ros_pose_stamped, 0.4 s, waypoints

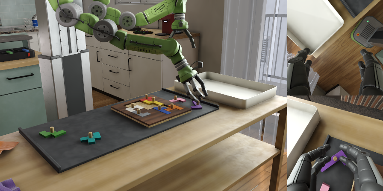R 684 77 60, 57 6 -82, 12 -99 0, 23, tips 18 -19 146, 18 20 147, -18 20 147, -18 -20 147. L 401 409 216, 9 -7 -99, -85 -52 -4, 126, tips 18 74 147, 18 -74 147, -18 -74 147, -18 74 147. Base. Camera 1186 -1064 484, -55 77 -32, 82 58 -2
right_pose: {position: {x: 0.6839, y: 0.0766, z: 0.0599}, orientation: {x: -0.952, y: -0.055, z: -0.301, w: 0.016}}
right_gripper: {position: 0.0226}
right_thumb: {thumb_x: 0.0184, thumb_y: -0.0189, thumb_z: 0.1464}
right_index: {index_x: 0.0184, index_y: 0.0196, index_z: 0.1466}
right_middle: {middle_x: -0.0184, middle_y: 0.0196, middle_z: 0.1466}
right_ring: {ring_x: -0.0184, ring_y: -0.0196, ring_z: 0.1467}
left_pose: {position: {x: 0.4006, y: 0.4086, z: 0.2155}, orientation: {x: 0.870, y: -0.489, z: 0.060, w: 0.009}}
left_gripper: {position: 0.1261}
left_thumb: {thumb_x: 0.0184, thumb_y: 0.0740, thumb_z: 0.1466}
left_index: {index_x: 0.0184, index_y: -0.0741, index_z: 0.1465}
left_middle: {middle_x: -0.0184, middle_y: -0.0741, middle_z: 0.1465}
left_ring: {ring_x: -0.0184, ring_y: 0.0741, ring_z: 0.1465}
base: {forward: 0.0000, left: 0.0000, turn_left: 0.000}

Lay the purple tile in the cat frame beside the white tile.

right_pose: {position: {x: 0.6844, y: 0.0757, z: 0.0434}, orientation: {x: -0.952, y: -0.055, z: -0.302, w: 0.016}}
right_gripper: {position: 0.0095}
right_thumb: {thumb_x: 0.0184, thumb_y: -0.0121, thumb_z: 0.1464}
right_index: {index_x: 0.0184, index_y: 0.0119, index_z: 0.1467}
right_middle: {middle_x: -0.0184, middle_y: 0.0119, middle_z: 0.1467}
right_ring: {ring_x: -0.0184, ring_y: -0.0119, ring_z: 0.1467}
left_pose: {position: {x: 0.4005, y: 0.4085, z: 0.2156}, orientation: {x: 0.870, y: -0.489, z: 0.059, w: 0.009}}
base: {forward: 0.0000, left: -0.0001, turn_left: 0.000}
